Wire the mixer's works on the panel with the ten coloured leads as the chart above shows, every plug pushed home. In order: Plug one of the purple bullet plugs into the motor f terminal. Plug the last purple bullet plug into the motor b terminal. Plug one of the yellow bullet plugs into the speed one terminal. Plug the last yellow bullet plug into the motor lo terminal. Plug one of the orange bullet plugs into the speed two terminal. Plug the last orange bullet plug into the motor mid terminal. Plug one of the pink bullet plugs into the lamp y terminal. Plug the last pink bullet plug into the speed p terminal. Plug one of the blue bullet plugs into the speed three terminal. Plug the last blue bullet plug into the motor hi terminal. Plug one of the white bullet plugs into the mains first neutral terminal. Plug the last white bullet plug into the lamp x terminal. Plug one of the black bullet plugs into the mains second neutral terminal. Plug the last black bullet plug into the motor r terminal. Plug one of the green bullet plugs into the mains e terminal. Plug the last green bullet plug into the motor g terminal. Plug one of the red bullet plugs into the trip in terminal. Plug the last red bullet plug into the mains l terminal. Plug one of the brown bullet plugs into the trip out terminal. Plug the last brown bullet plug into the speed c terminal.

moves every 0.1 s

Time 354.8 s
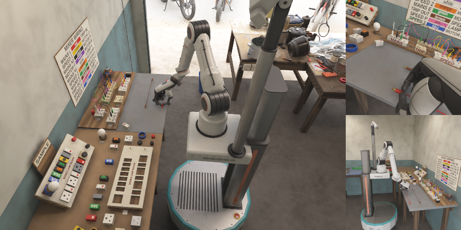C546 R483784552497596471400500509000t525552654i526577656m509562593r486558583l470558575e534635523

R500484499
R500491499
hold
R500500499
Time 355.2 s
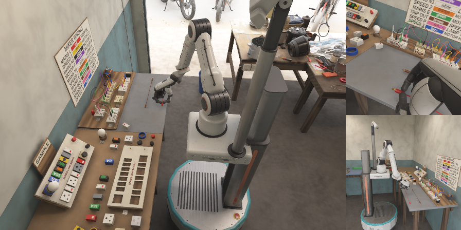C546 R483780552497596471400500509000t525552654i526577657m509562593r486559583l470558575e535633521

hold
Rm500500501l500500501
R500499499r500500501
R497491496t501505498i501495498r499500500
R492482492t500506497i501494497m500501498r499501498l500501498
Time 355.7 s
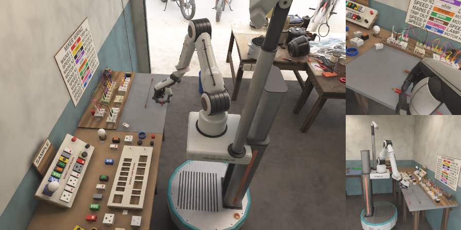C546 R483778551497596471400500509000t525552654i526577657m509562594r486559584l469558576e535632520

R480478480501498500500m500501497r500501497
R466480467502495500500t501507496i502493496m500501497r500501497
R456485458504493500500i501493496m500501497r500501498l500501498
R453491455505491500500
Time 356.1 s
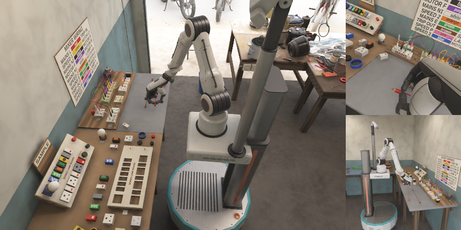C546 R469770539500597474400500502000t525552654i527577657m510564590r486560581l469559573e529625508

R453496455507489500500t501509496i501492495
R453499455508487501500t501511495i502490495r500501499
R453500454511484503500t501512495i502489494
R454501454513481505500t502514494i503488493
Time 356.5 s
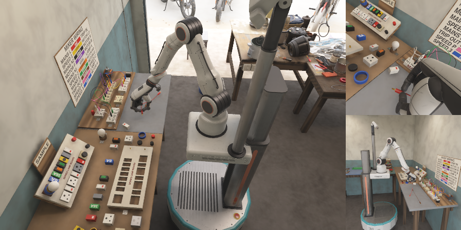C546 R448769520504599488402501482000t525552654i526577657m510564589r486561580l468560572e519622497

R460501460515478506500t502514493i503487492
R468501469516476508500
R478499481516475510500
R487498492516474512500
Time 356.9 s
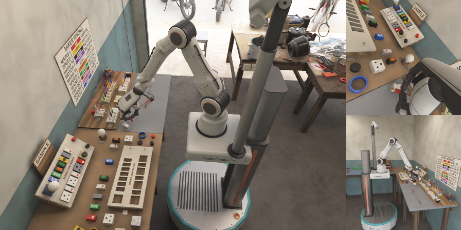C546 R433770507494599512414501449000t525553654i528577657m510564589r486561579l468560572e512622488

R493498504514474513500
R496497513513475514500
R496496524512474516500
R497495533511475516500
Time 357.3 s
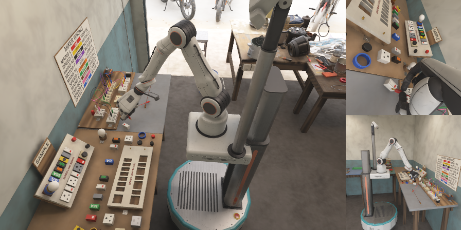C546 R428768513467591525441501419000t525553654i528577657m510564589r486561579l468560572e512623491

R495494545509475517500
R492493553507475517500
R488493558505478516500
R485493561504481514500
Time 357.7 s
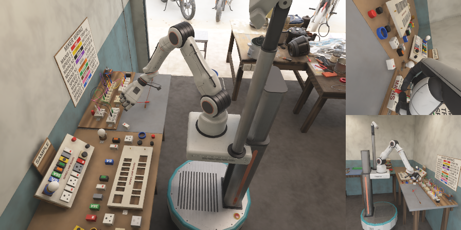C546 R424765531440578519471501404000t525553654i528577657m510564589r486561579l468560572e512633507

R478494558503485511500
R471496553502490508500
R464501542501495504500
R461507529501499502500
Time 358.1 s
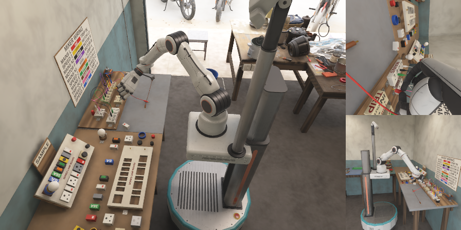C546 R412762555426567507491501400000t525553654i528577657m510564589r486561579l468560572e506651522

R468513516t501515493i501485492
R481516506
R492511500
R498504499
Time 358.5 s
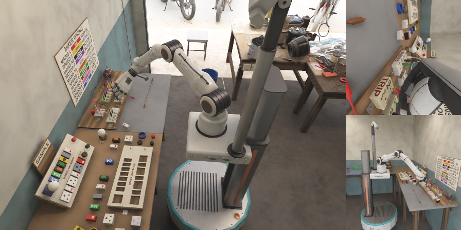C546 R401768561426567507492501400000t525553655i526577657m510564589r486561579l468560572e501663524

Rt502513493i503487492
Rt501509496i502491495m500500499
Rt501507497i502493496
Ri501493496
